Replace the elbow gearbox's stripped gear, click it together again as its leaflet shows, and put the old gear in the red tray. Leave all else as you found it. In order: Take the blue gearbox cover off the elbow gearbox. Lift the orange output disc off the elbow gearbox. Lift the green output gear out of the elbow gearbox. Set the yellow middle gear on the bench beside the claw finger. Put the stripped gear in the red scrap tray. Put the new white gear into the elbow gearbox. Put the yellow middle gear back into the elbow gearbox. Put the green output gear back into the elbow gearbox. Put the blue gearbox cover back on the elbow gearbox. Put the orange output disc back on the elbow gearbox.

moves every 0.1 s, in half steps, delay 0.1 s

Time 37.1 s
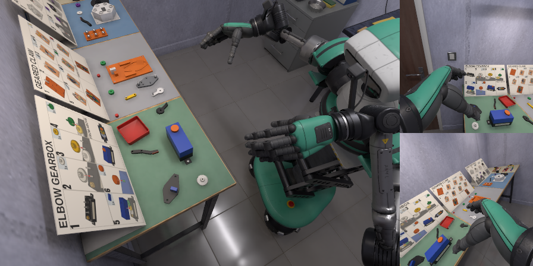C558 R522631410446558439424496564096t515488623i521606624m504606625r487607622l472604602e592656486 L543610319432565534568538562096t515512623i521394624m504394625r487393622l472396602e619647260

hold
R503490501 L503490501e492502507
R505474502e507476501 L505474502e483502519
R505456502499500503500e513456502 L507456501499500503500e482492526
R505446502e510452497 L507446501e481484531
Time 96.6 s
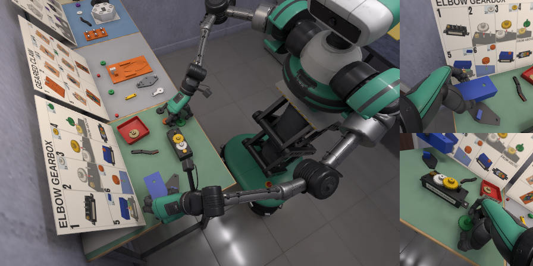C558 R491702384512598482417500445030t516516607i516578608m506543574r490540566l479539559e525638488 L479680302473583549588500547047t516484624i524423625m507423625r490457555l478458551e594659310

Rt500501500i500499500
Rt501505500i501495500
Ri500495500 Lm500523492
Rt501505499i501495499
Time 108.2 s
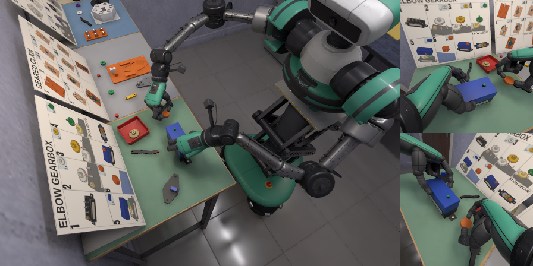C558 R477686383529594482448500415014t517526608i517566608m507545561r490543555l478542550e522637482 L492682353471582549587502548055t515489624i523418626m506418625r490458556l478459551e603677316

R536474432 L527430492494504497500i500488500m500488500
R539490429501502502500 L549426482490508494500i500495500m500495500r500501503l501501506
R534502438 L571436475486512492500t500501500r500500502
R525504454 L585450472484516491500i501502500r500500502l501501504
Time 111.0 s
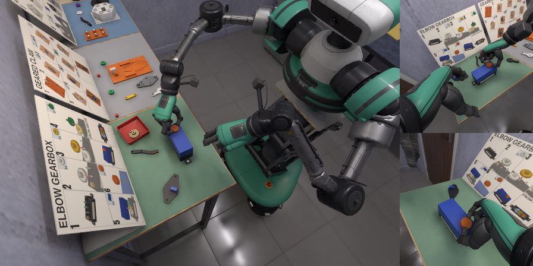C558 R487683363528594481446499416014t518526607i517566608m507545562r490543556l478542551e519636471 L526656342489594533595500532080t515501624i524406626m506406625r490460565l479461559e612664300

R500526500
hold
R500516500e500496500
R500508500
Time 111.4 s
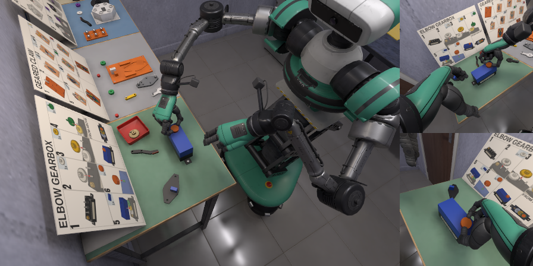C558 R487683363528594480446499416015t518526607i517566608m507545562r490543556l478542551e519637471 L526656342489594533595500532080t515501624i524406626m506406625r490460565l479461559e612664300

R500502500
R500498500
R502494499
R502492499
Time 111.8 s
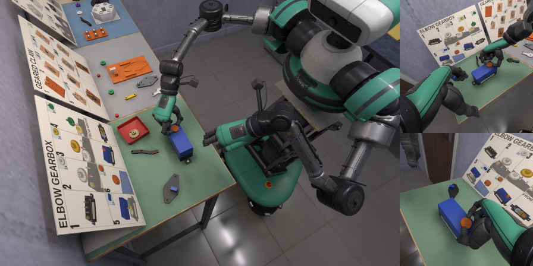C558 R487683363529594482447500415014t518526608i517566609m507545562r490543556l478542551e518635471 L525656342489594533595500532080t515501624i524406626m506406625r490460565l479461559e612664300

R500492500t502522488i505479487r500500499
Rt501517491i504482490m500501499r500501498l500500499
Rt501514493i503485492
Rt501517491i503482490
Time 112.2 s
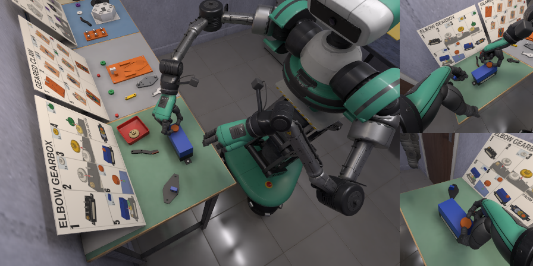C558 R487682363529594482446500416014t518526608i520565609m506546562r490544555l478542550e518635471 L525656342489594533595500532080t515501624i524406626m506406625r490460565l479461559e612664300

Rt502519491i501481488m500499501r500500501l500500501
Rt501509496i501490496m500499500r500500501
R500500500t500500499i502499500m500501500r500500499l501500500
Rt500499499i503501500m500501500r500500499l500500499
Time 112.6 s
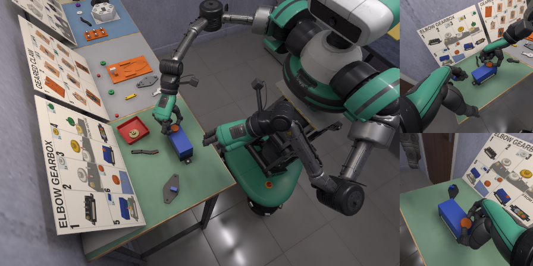C558 R487682363529594481446500416014t517526608i518565609m506545562r490544556l478542551e519635471 L525656342489594533595500532080t515501624i524406626m506406625r490460565l479461559e612664300

Rt500498500i502502500
Rt500497500i501503500
R500498500t499494500i499507500m500498504r500498503l500500503
R501480502t498490501i497511499m500499505r500498506l502497504
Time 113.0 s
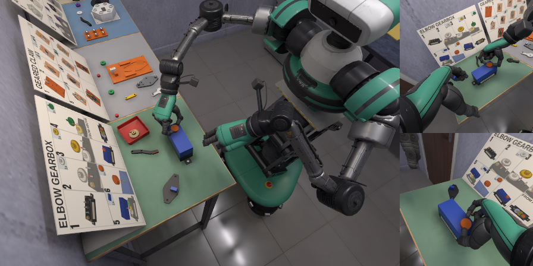C558 R487682363529594481446500416019t517523607i520568609m506546562r490544555l477542550e519635471 L525656342489594533595500532080t515501624i524406626m506406625r490460565l479461559e612664300

R502456504500502500500t497487508i496515506m500498507r500498508l502497505
R507438521500506500500t498490509i497510508m500499508l501499503
R513430545500512500500t499494507i498507508r500500503l500500503
R518438570500518500500t499498503m500500504r500500502
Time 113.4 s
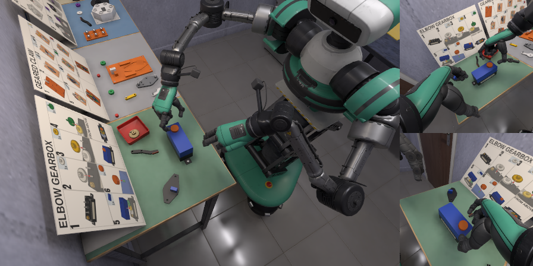C558 R488672366528594480444500417039t515510615i516584616m506544571r490541563l479540555e519632473 L525656342489594533595500532080t515501624i524406626m506406625r490460565l479461559e612664300

R522452586499524498500i499501501r500500502 L501498502498500501500
R524462594501526497500t501500500l500500502e545482591
R525466596502526499500r500499501e552484588
R525470587502522499500r500499501l500500502
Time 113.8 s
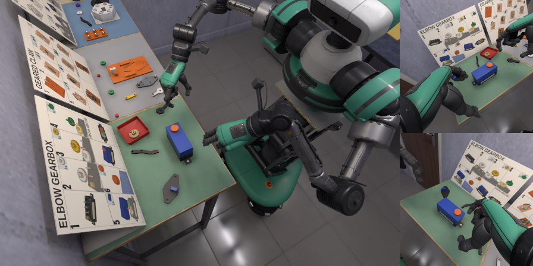C558 R492662385524594475430499429041t515509617i515585618m506544574r490541565l478539557e526628491 L525656342489594532595500531080t515501624i524406626m506406625r490460565l479461559e612664299

R521474571501518497500r500499501
R514484547501512497500
R506494519l501500501
hold
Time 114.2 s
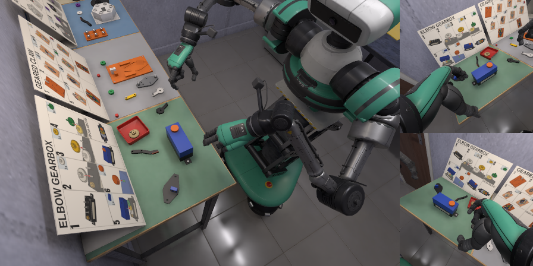C558 R496657398521594472422499438041t515509617i515585618m506544574r490540566l478539559e536627504 L525656342489594532595501532080t515501624i524406626m506406625r490460565l479461559e612664299

hold
R500500500 L500500500
hold
hold
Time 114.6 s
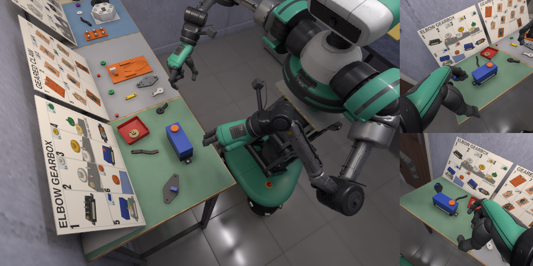C558 R496657398522594473422500438041t515509617i515585618m506544574r490540566l479539560e536627504 L525656342489594532595501532080t515501624i524406626m506406625r490460565l479461559e612664299

hold
hold
hold
hold
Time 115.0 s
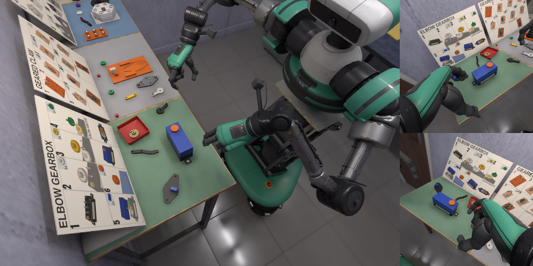C558 R496657398522594473422500438041t515509617i515585618m506544574r490540566l479539560e536627504 L525656342489594532595500532080t515501624i524406626m506406625r490460565l479461559e612664299

hold
hold
hold
hold
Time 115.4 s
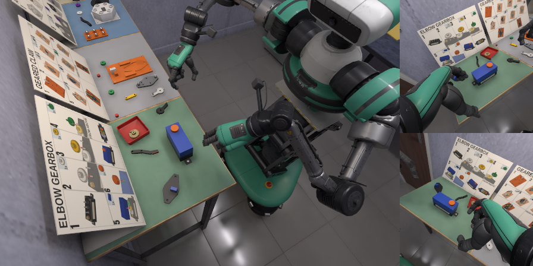C558 R496657398522594473422500437041t515509617i515585618m506544574r490540566l479539560e536627504 L525656342489594532595501532080t515501624i524406626m506406625r490460565l479461559e612664299

done
